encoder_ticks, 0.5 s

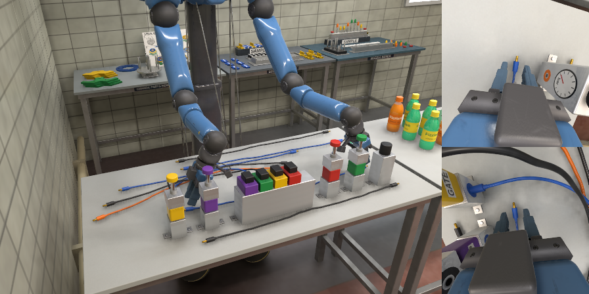R joints -2 28 63 -25 -93 94, 598 -290 910, -2 -42 -91, -100 5 0, 34. L joints 13 32 57 -25 -84 80, 603 431 910, -2 42 -91, 100 3 0, 34. Torso joints 779. Base. Camera 1565 -521 1629, -83 30 -47, 35 94 -2
2022,2372,2761,1763,989,3120,34,2194,2413,2694,1766,1087,2964,34,779,0,0,2048

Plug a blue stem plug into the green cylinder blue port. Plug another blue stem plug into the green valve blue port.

2023,2399,2650,1764,1056,3177,34,2191,2444,2571,1760,1166,3015,34,779,0,0,2048
